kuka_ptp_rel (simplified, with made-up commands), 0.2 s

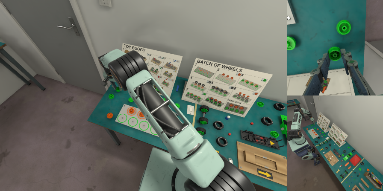R joints -58 69 -8 57 2 48 47, 449 536 56, 14 2 -99, -13 99 0, 31. Torso joints 402. Base. Camera -12 160 767, 53 20 -82, 35 -94 0

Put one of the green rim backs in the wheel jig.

PTP_REL {A1 -2.52, A2 -6.95, A3 -0.34, A4 14.05, A5 -0.12, A6 -6.86, A7 1.40}
GRIP(22.7)
